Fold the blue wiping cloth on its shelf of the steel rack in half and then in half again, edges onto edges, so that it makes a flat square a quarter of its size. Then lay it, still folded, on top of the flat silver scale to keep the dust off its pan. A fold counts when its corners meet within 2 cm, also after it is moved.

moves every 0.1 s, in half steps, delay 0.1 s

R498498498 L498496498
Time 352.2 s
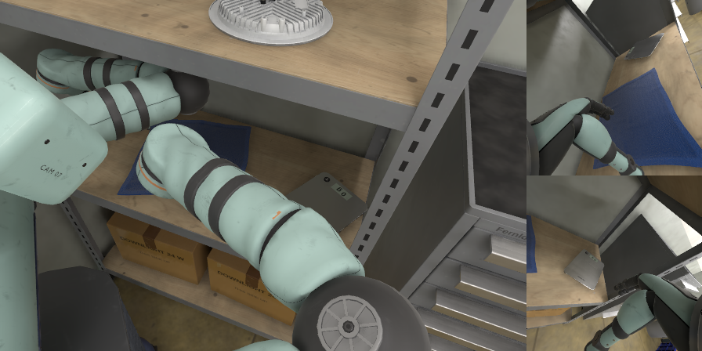C548 R501621337500600500591500542081t513490603i518589604m503590605e522562268 L426648417500600500409500458081t513510603i518411604m503411605e470596389

R500506498e500498502 L500504498
R502524498500500502500e496496504 L500522498500500502500e509514507
R502540498e497506506 L500538498e512522519
R504548500e499518510 L502546500e511530527
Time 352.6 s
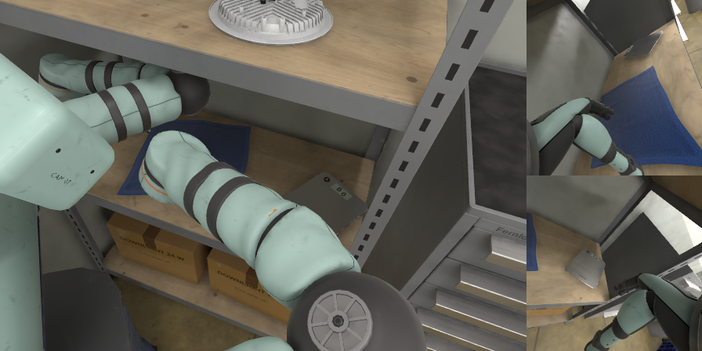C548 R501626337499600500591501542081t513490603i518589604m503590605e521561268 L426652417499600500409499458081t513510603i518411604m503411605e471597390

R502540500e497516510 L500540500e507526529
R496526496e497516506 L496528498e506518527
R493506493500500498500e492502501 L496510496500500498500e500500518
R492492495e490490499 L496494496e499488506
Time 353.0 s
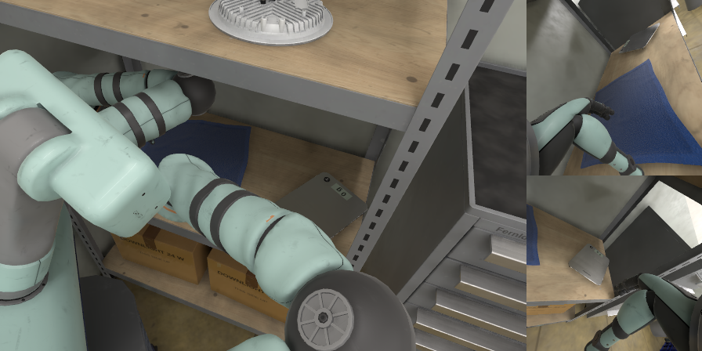C548 R501635338499600500591501542081t513490603i518589604m503590605e521565270 L426661417499600500409499458081t513510603i518411604m503411605e472603397

R494490495500500498500 L496490498500500498500e498492498
hold
L500500498
hold
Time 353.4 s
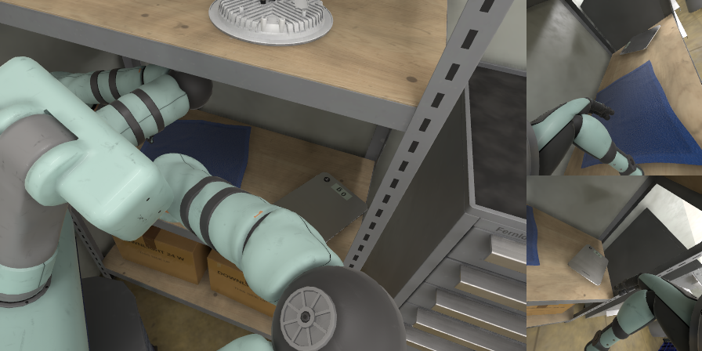C548 R500633337500600500591500542081t513490603i518589604m503590605e519562270 L426660417500600500409500458081t513510603i518411604m503411605e471600398

R500500500502502502500t500505501i500495501m500495500 L506498503t500495501i500505501m500505500
R498500502504504504500t500510501i500490501m500489500 L515498509502504500500t500490501i500510501m500511500
R495502506505510507500t500511501i500488501m500488500 L532502519502508500500t500489501i500512501m500512500
R495504512507516511500t500513500i500488500m500488500 L555504535504512500500t500487500i500512500m500512500
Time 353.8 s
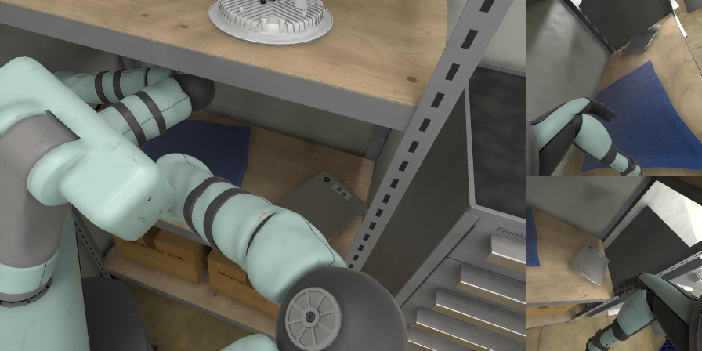C548 R500634338498600502592501540073t513496605i518581606m503583605e519563270 L428661419500600500409500460073t513504605i518419606m503418605e472601397

R493506515509520515500t500512500i500489500m500488500 L572506547504514500500t500489500i500511500m500512500
R492508517510524519500t500511500i500489500m500488500 L579506552504516500500t500489500i500511500m500512500
R492508519512526519500t500513500i500489500m500488500 L583506554504516500500t500487500i500511500m500512500
R490508519512524517500t500504500i500499500m500499500 L585506554506516501500t500496500i500501500m500501500
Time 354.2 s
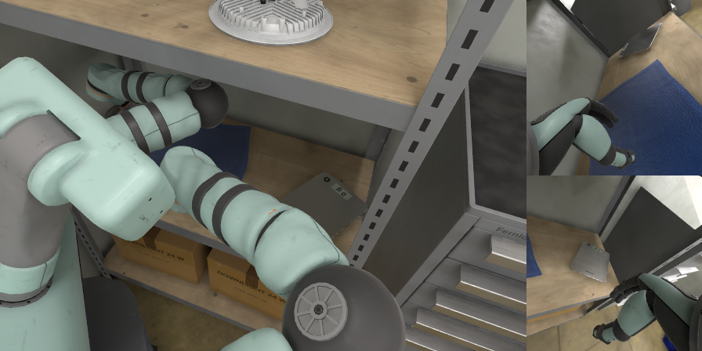C548 R499636342486599510596511524045t513510605i518568606m503568605e521567273 L444663430499600502405499470046t513490605i518432606m504432605e479604388

R492510517512524517500t501514498i500493499m500497499 L585506554506516499500t501486498i500508499m500504499
R492510517510526519500t500501500i500496500m500496500 L583506554506516499500t500499500i500504500m500504500
R494510520510526519500i500498500m500499500 L585508556506518499500i500502500m500503500
R494510520510526519500t501511497i500491498m500494499 L585508556506518501500t500490498i500508498m500505499
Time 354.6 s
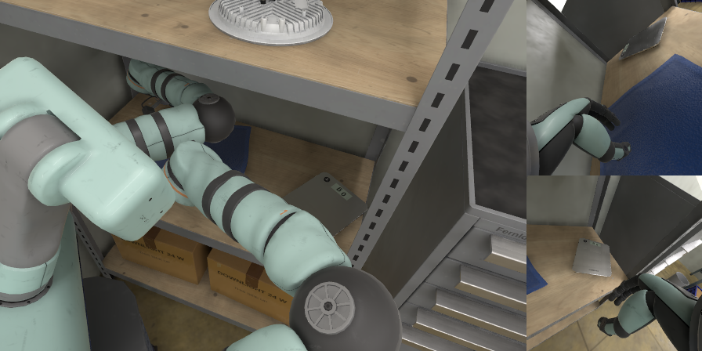C548 R497639347476595521597523507031t513519604i518561605m503563605e523573275 L463665443499600505402500483030t513481604i518439605m504438605e483608383

R494510520508526519500t499500500i500499500m500498500 L581506554506516501500t500499500i500501500m500501500
R494510518508526517500t500506499i500495499m500497499 L577504552504514498500t500493499i500505499m500503500
R494510518508526517500t499495502i500504501m500500501 L566502544504512498500t500505501i500496501m500500501
R494510518508526517500t500496501 L545502530504510498500
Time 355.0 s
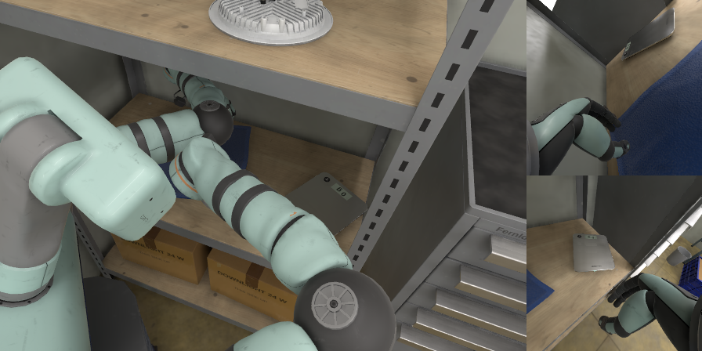C548 R495641352469589533592537489024t513522604i518557605m504560605e525579278 L481667455499600507400499495023t513477604i518443605m504440605e482613385

R496510518508528517500 L525500516m500499500
R496508518506528517500i500501500 L508496505i500499500
R496508518506526517500
R496508516506524517500
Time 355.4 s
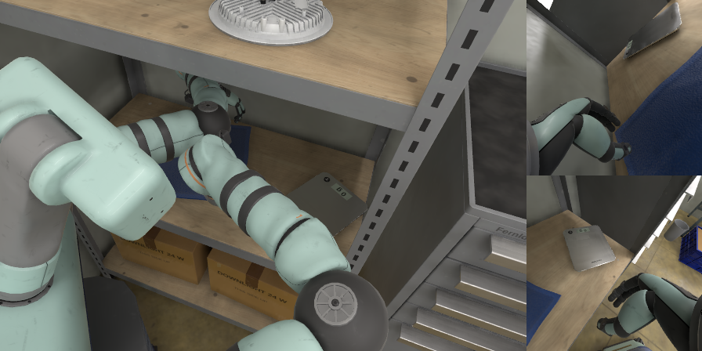C548 R495644357465583544583549473030t513518605i518561605m503561606e526586281 L486668458499600508400500498030t513482605i518439605m504440605e480615387

R497506514505520515500
R497504508503514508500
R498502504504510504500
hold
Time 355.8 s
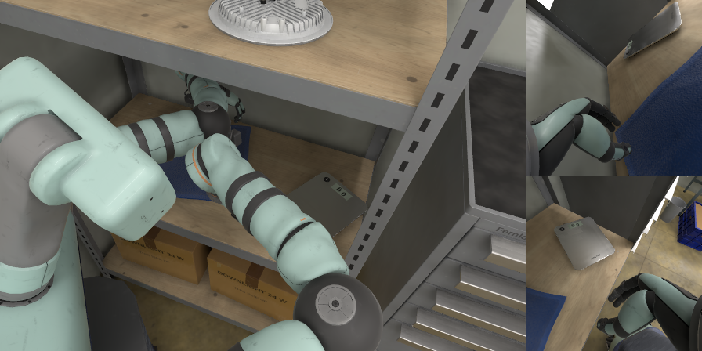C548 R494646360465578552574557464030t513518605i518560605m503561606e526590282 L486668458500600509400500498030t513482605i518440605m504439605e480615387

L500496498
R498496498
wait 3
R498494496 L498492498
L498490496
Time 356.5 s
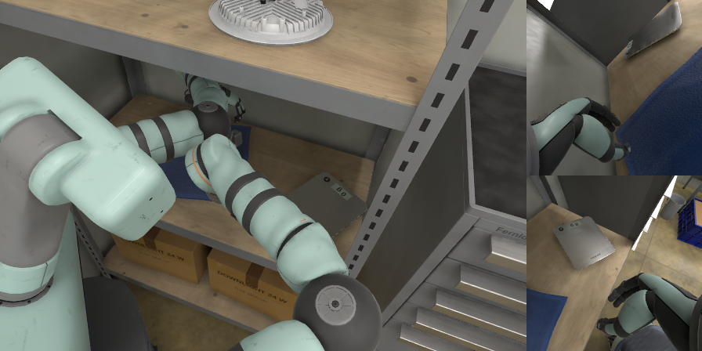C548 R494646361465577553573558463030t513518605i518560605m503561606e527591283 L486668458500600509400500498030t513482605i518440605m504439605e480615387

hold
R498496496 L498496498
hold
hold
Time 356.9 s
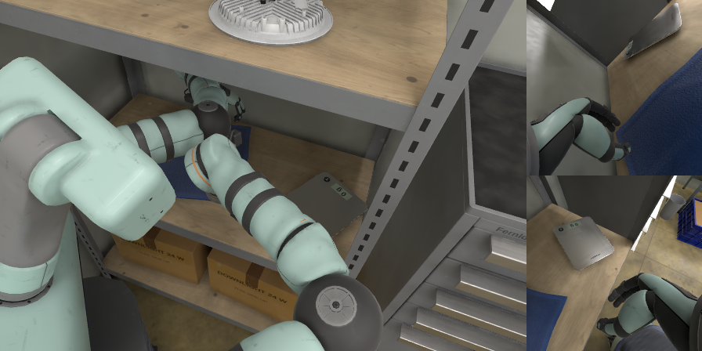C548 R494645360465577553573558463030t513518605i518560605m503561606e527591282 L486667458500600509400500498030t513482605i518440605m504439605e480615387

Le498532500
Le494566497
Le486584499
L498496498e476588502
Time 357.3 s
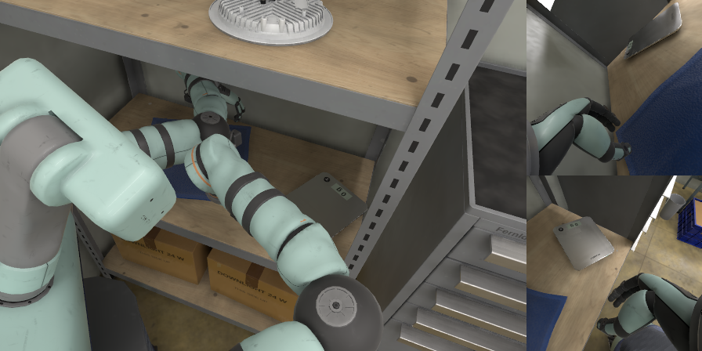C548 R494645360465577553573558463030t513518605i518560605m503561606e527591282 L486667458499600509400499498030t513482605i518440605m504439605e480621387

Le469586505
Le463582509
Le455578512
Le444574515
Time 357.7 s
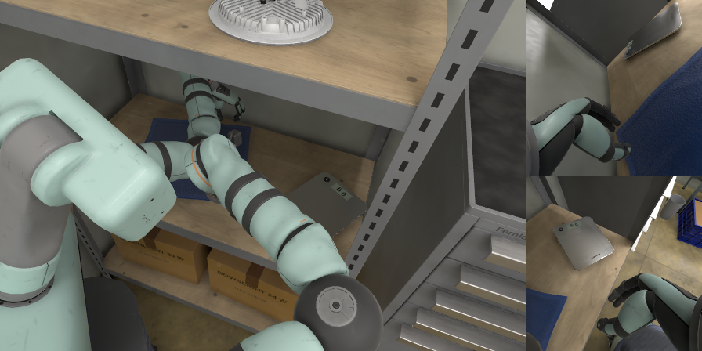C548 R494645360465577553573558463030t513518605i518560605m503561606e527591282 L486667458499600509400499498030t513482605i518440605m504439605e474638387

Le434572520
L498496498e423570527
L498498498500500498500e408564533
Le425542527
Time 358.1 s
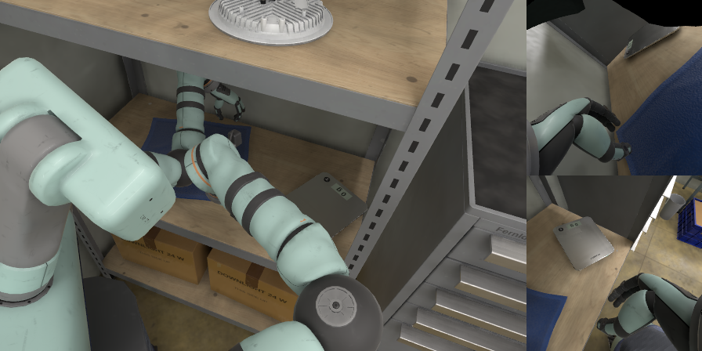C548 R494645360465577553573558463030t513518605i518560605m503561606e527591282 L486667458499600509400499498030t513482605i518440605m504439605e461653391

hold
hold
hold
hold
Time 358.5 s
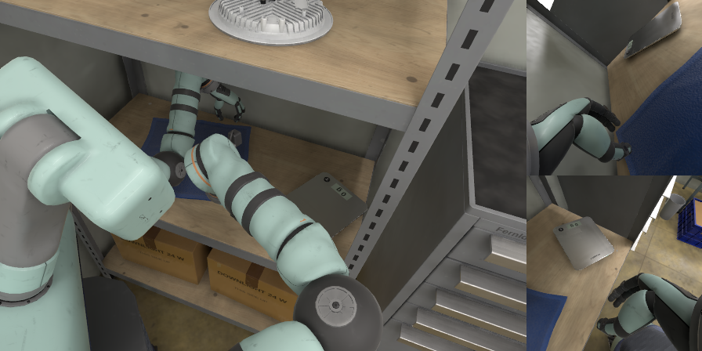C548 R494645360465577553573558463030t513518605i518560605m503561606e527591282 L486668458499600509400499498030t513482605i518440605m504439605e452659395

L498494498
L506486501504502498500e487500511
L521476508509506495500e472498523
L537468514511512493500e456492538
L547472515513514493500e441484549
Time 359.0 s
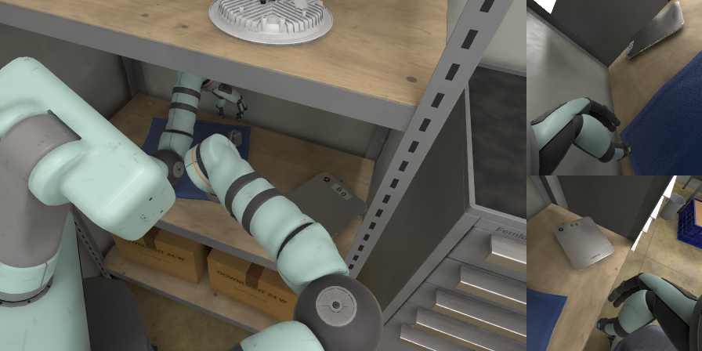C548 R494645360465577553573558463030t513518605i518560605m503561606e527591282 L488665459501599512400501500030t513482605i518440605m504439605e450658397

L545490510511514495500e429480551
L535514507506510499500e423474549
L519538508502506502500e428470543
L501550512500500504500e436470534
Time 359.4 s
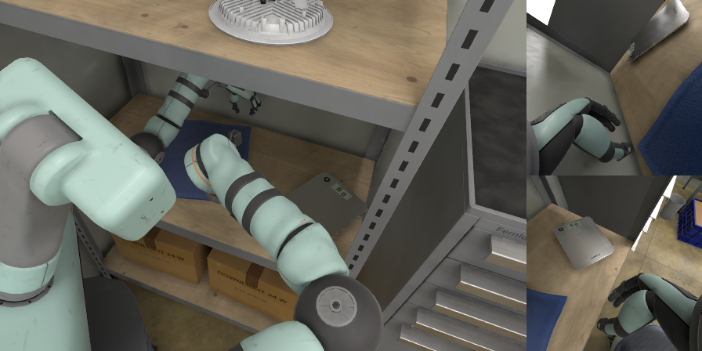C548 R494645360465577553573558463030t513518605i518560605m503561606e527591282 L498664462504598518401502510030t513482605i518439605m504439605e435654408

L489548515498496504500e454474524
L485532511498496502500e473482513
L490512503e491492505
hold
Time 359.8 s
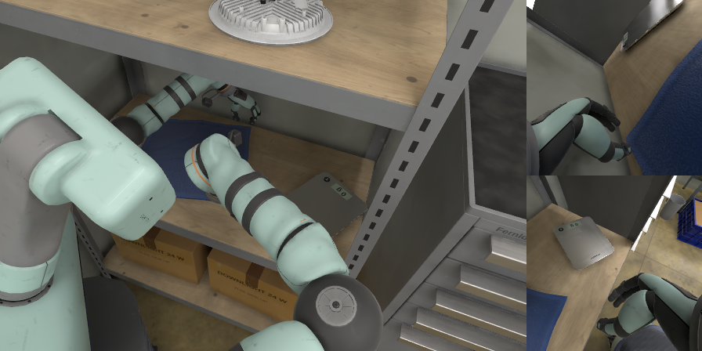C548 R494645360465577553573558463030t513518605i518560605m503561606e527591282 L497675465500599517400499509030t513482605i518439605m504439605e423648413

L500496498
hold
hold
R498498500500502502500
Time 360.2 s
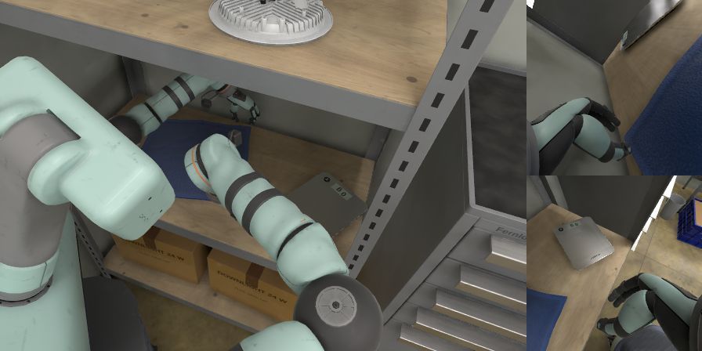C548 R494645360465577553573558463030t513518605i518560605m503561606e527591282 L497675466501599517400499508030t513482605i518439605m504439605e423648413

R498504504501510508500
R495512512502524516500e499518510
R492520521504540526500e495518516
R491528527503556534500e492522517
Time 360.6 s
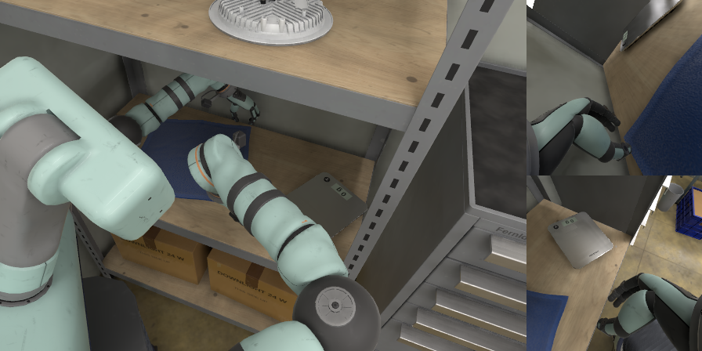C548 R494647362465575556565563457030t513518605i518560605m503561606e527593283 L497675466501599517400499509030t513482605i518439605m504439605e423648413

R491534533502570542500e492526517
R488540537499582550500e490532523
R490542541497594554500e488536525
R492544543493604558500e486536525
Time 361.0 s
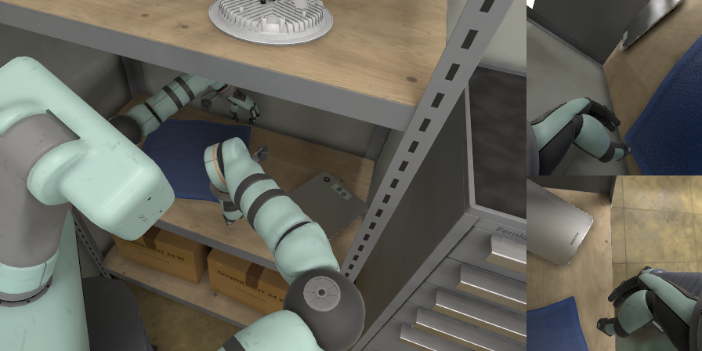C548 R492655370476565572514576437030t513518605i518560605m503561606e524598288 L497675466501599517400499509030t513482605i518439605m504439605e423649413

R494544546490610563500e483538527
R494542546486612565500e482540524
R496538546484610567500e480540524
R498534544484606565500e480538522
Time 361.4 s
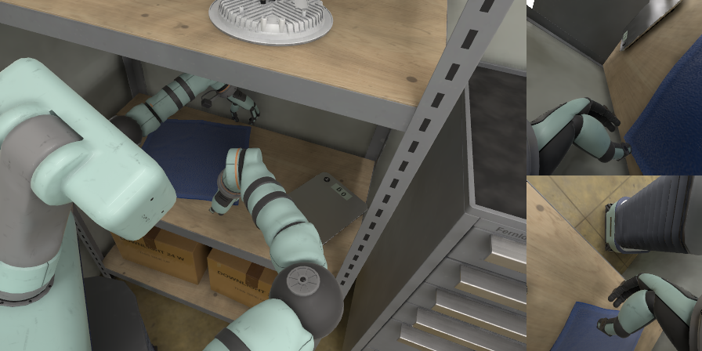C548 R492665381508568573432557455030t513518605i518560605m503561606e521605293 L497675466501598517400499509030t513482605i518439605m504439605e423649414

R500530542484600563500e480536520
R502522538484590559500e480534518
R505516535487578553500e483532514
R505510529490564543500e485528513
